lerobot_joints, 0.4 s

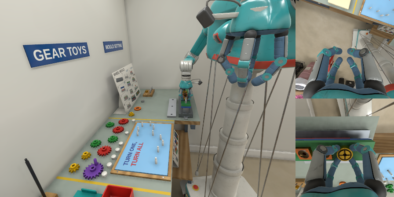R joints 12 42 -58 124 32 -92 38, 225 -207 102, 0 1 -100, 87 50 0, 36, tips 0 -25 123, 25 0 123, 0 25 123, -24 0 123. L joints 32 100 -29 129 -80 84 -2, 314 414 398, 1 0 -100, 72 -70 0, 21, tips 0 18 123, 18 0 123, 0 -17 123, -17 0 123. Torso joints 652. Base. Camera 510 667 477, -3 -93 -37, -100 6 -7
{"right_j1.pos": 12.1, "right_j2.pos": 41.9, "right_j3.pos": -57.9, "right_j4.pos": 124.3, "right_j5.pos": 31.7, "right_j6.pos": -91.7, "right_j7.pos": 37.6, "right_grip.pos": 28, "right_thumb_x.pos": 0.0, "right_thumb_y.pos": -24.6, "right_thumb_z.pos": 122.7, "right_index_x.pos": 24.8, "right_index_y.pos": 0.0, "right_index_z.pos": 123.1, "right_middle_x.pos": 0.0, "right_middle_y.pos": 24.5, "right_middle_z.pos": 122.9, "right_ring_x.pos": -24.2, "right_ring_y.pos": 0.0, "right_ring_z.pos": 122.7, "left_j1.pos": 32.1, "left_j2.pos": 100.3, "left_j3.pos": -29.1, "left_j4.pos": 128.7, "left_j5.pos": -80.2, "left_j6.pos": 84.3, "left_j7.pos": -2.1, "left_grip.pos": 17, "left_thumb_x.pos": 0.0, "left_thumb_y.pos": 17.7, "left_thumb_z.pos": 123.2, "left_index_x.pos": 17.8, "left_index_y.pos": 0.0, "left_index_z.pos": 123.0, "left_middle_x.pos": 0.0, "left_middle_y.pos": -17.1, "left_middle_z.pos": 122.6, "left_ring_x.pos": -17.1, "left_ring_y.pos": 0.0, "left_ring_z.pos": 122.9, "t1.pos": 651.7, "forward.pos": 0.0, "left.pos": 0.0, "turn_left.pos": 0.0}

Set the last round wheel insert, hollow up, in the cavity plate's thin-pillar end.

{"right_j1.pos": 13.0, "right_j2.pos": 44.3, "right_j3.pos": -55.6, "right_j4.pos": 127.5, "right_j5.pos": 35.0, "right_j6.pos": -93.7, "right_j7.pos": 37.1, "right_grip.pos": 36, "right_thumb_x.pos": 0.0, "right_thumb_y.pos": -28.8, "right_thumb_z.pos": 122.7, "right_index_x.pos": 30.0, "right_index_y.pos": 0.0, "right_index_z.pos": 123.1, "right_middle_x.pos": 0.0, "right_middle_y.pos": 29.4, "right_middle_z.pos": 122.9, "right_ring_x.pos": -29.4, "right_ring_y.pos": 0.0, "right_ring_z.pos": 122.8, "left_j1.pos": 32.1, "left_j2.pos": 100.2, "left_j3.pos": -29.1, "left_j4.pos": 128.7, "left_j5.pos": -80.2, "left_j6.pos": 84.4, "left_j7.pos": -2.0, "left_grip.pos": 17, "left_thumb_x.pos": 0.0, "left_thumb_y.pos": 17.6, "left_thumb_z.pos": 122.3, "left_index_x.pos": 17.6, "left_index_y.pos": 0.0, "left_index_z.pos": 122.9, "left_middle_x.pos": 0.0, "left_middle_y.pos": -16.9, "left_middle_z.pos": 122.3, "left_ring_x.pos": -17.7, "left_ring_y.pos": 0.0, "left_ring_z.pos": 122.7, "t1.pos": 651.7, "forward.pos": 0.0, "left.pos": 0.0, "turn_left.pos": 0.0}
